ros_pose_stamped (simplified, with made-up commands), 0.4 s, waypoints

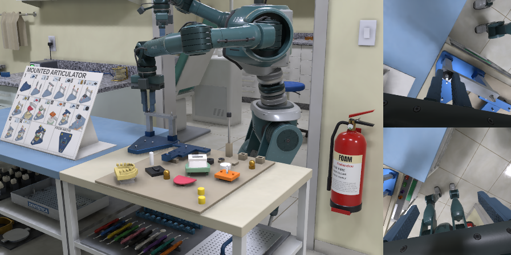R 398 -124 1191, 0 0 -100, 0 -100 0, 110. L 458 152 982, 0 0 -100, -91 41 0, 17. Base. Camera 416 1707 1332, -7 -96 -26, -100 8 -2
right_pose: {position: {x: 0.3977, y: -0.1237, z: 1.1912}, orientation: {x: -1.000, y: 0.000, z: 0.000, w: 0.000}}
right_gripper: {position: 0.1100}
left_pose: {position: {x: 0.4585, y: 0.1522, z: 0.9820}, orientation: {x: 0.542, y: -0.840, z: -0.001, w: 0.000}}
left_gripper: {position: 0.0173}
base: {forward: 0.0000, left: 0.0000, turn_left: 0.000}

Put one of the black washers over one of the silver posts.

left_pose: {position: {x: 0.4588, y: 0.1522, z: 0.9788}, orientation: {x: 0.542, y: -0.840, z: 0.001, w: -0.004}}
left_gripper: {position: 0.0273}
